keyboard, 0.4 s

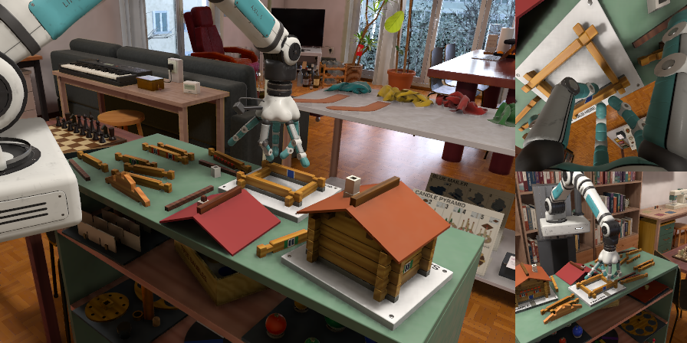R 54 387 1029, -2 100 -5, 61 5 79, 24, tips 0 -20 146, 113 -37 129, 12 16 146, -12 17 146, -109 -36 132. Base. Camera 470, 1 39 92, 100 -3 0

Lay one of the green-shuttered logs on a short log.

> a93 f7 w26 i1 q2 x2 thumb 0 -1 2 index 0 0 1 middle 2 2 2 ring -1 1 2 little 2 1 2
